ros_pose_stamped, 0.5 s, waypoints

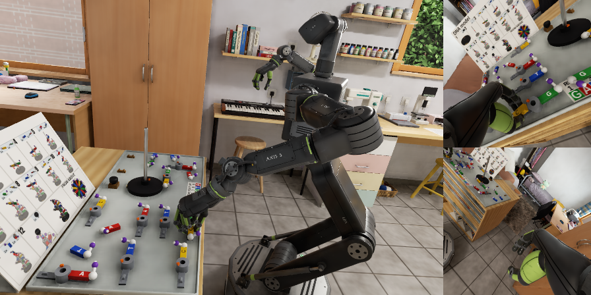R 357 -332 309, 0 0 -100, 71 70 0, 32, tips 15 23 124, 24 70 126, 6 70 125, -10 40 66, -21 39 60. L 198 589 37, 1 -1 -100, -82 -57 -1, 11, tips 14 -33 124, 24 -59 125, 6 -59 125, -10 -42 56, -22 -42 51. Base. Camera -122 1149 547, 39 -85 -37, -88 -45 11
right_pose: {position: {x: 0.3570, y: -0.3325, z: 0.3087}, orientation: {x: -0.385, y: -0.923, z: 0.002, w: 0.000}}
right_gripper: {position: 0.0316}
right_thumb: {thumb_x: 0.0147, thumb_y: 0.0235, thumb_z: 0.1241}
right_index: {index_x: 0.0239, index_y: 0.0699, index_z: 0.1256}
right_middle: {middle_x: 0.0061, middle_y: 0.0702, middle_z: 0.1250}
right_ring: {ring_x: -0.0095, ring_y: 0.0402, ring_z: 0.0658}
right_little: {little_x: -0.0214, little_y: 0.0391, little_z: 0.0596}
left_pose: {position: {x: 0.1981, y: 0.5890, z: 0.0370}, orientation: {x: -0.886, y: 0.464, z: -0.006, w: 0.000}}
left_gripper: {position: 0.0106}
left_thumb: {thumb_x: 0.0143, thumb_y: -0.0333, thumb_z: 0.1237}
left_index: {index_x: 0.0236, index_y: -0.0586, index_z: 0.1253}
left_middle: {middle_x: 0.0059, middle_y: -0.0593, middle_z: 0.1254}
left_ring: {ring_x: -0.0099, ring_y: -0.0424, ring_z: 0.0559}
left_little: {little_x: -0.0219, little_y: -0.0416, little_z: 0.0507}
base: {forward: 0.0000, left: 0.0000, turn_left: 0.000}

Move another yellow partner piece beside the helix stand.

right_pose: {position: {x: 0.3565, y: -0.3336, z: 0.3085}, orientation: {x: -0.385, y: -0.923, z: 0.002, w: 0.001}}
right_gripper: {position: 0.0319}
right_thumb: {thumb_x: 0.0146, thumb_y: 0.0234, thumb_z: 0.1241}
right_index: {index_x: 0.0239, index_y: 0.0707, index_z: 0.1257}
right_ring: {ring_x: -0.0096, ring_y: 0.0403, ring_z: 0.0654}
right_little: {little_x: -0.0211, little_y: 0.0393, little_z: 0.0592}
left_pose: {position: {x: 0.1977, y: 0.5879, z: 0.0218}, orientation: {x: -0.886, y: 0.464, z: -0.007, w: 0.000}}
left_gripper: {position: 0.0000}
left_thumb: {thumb_x: 0.0169, thumb_y: -0.0529, thumb_z: 0.1163}
left_index: {index_x: 0.0217, index_y: -0.0481, index_z: 0.1216}
left_middle: {middle_x: 0.0054, middle_y: -0.0493, middle_z: 0.1208}
left_ring: {ring_x: -0.0104, ring_y: -0.0419, ring_z: 0.0565}
left_little: {little_x: -0.0216, little_y: -0.0416, little_z: 0.0506}
base: {forward: 0.0000, left: -0.0001, turn_left: 0.000}
